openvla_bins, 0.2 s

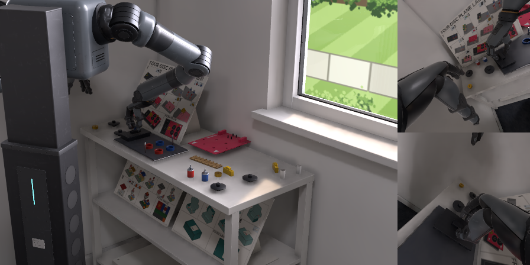R -265 -25 2376, -5 94 34, -65 -29 70, 28, tips 16 24 123, 26 69 125, 6 69 124, -13 40 66. L -497 -158 2342, 0 94 34, -63 26 -73, 96, tips 17 13 122, 29 -106 123, 6 -107 125, -18 -107 121. Base. Camera 849, 0 -94 -34

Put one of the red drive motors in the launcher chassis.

127 108 128 127 135 130 77 128 127 128 128 129 128 128 130 128 128 128 128 128 128 128 128 128 128 255 128 128 128 128 128 128 128 128 128 128 128 128 128 128 128
